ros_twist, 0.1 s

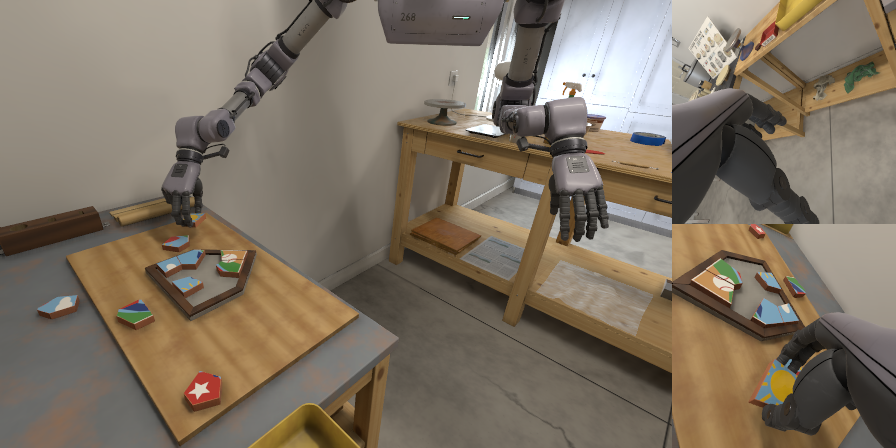R 375 -537 73, 0 0 -100, 99 14 0, 45, tips 15 17 124, 23 77 125, 5 77 125, -12 41 57, -28 40 51. L 306 321 161, -2 19 -98, -100 -2 1, 96, tips 15 12 123, 26 -105 124, 5 -106 125, -16 -106 122, -40 -102 103. Base. Camera 1077 25 485, -86 -22 -46, -26 96 3

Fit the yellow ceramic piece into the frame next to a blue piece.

right_twist: {linear: {x: 0.220, y: 0.173, z: -0.001}, angular: {x: -0.03, y: -0.02, z: -0.65}}
right_gripper: {position: 0.030}
right_thumb: {thumb_x: 0.000, thumb_y: 0.000, thumb_z: 0.000}
right_index: {index_x: 0.000, index_y: 0.000, index_z: 0.000}
right_middle: {middle_x: 0.000, middle_y: 0.000, middle_z: 0.000}
right_ring: {ring_x: -0.002, ring_y: 0.016, ring_z: -0.015}
right_little: {little_x: 0.000, little_y: 0.000, little_z: 0.000}
left_twist: {linear: {x: 0.000, y: 0.000, z: 0.000}, angular: {x: 0.00, y: 0.00, z: 0.00}}
left_gripper: {position: 0.096}
left_thumb: {thumb_x: 0.000, thumb_y: 0.000, thumb_z: 0.000}
left_index: {index_x: 0.000, index_y: 0.000, index_z: 0.000}
left_middle: {middle_x: 0.000, middle_y: 0.000, middle_z: 0.000}
left_ring: {ring_x: 0.000, ring_y: 0.000, ring_z: 0.000}
left_little: {little_x: 0.000, little_y: 0.000, little_z: 0.000}
cmd_vel: {linear: {x: 0.000, y: 0.000}, angular: {z: 0.00}}
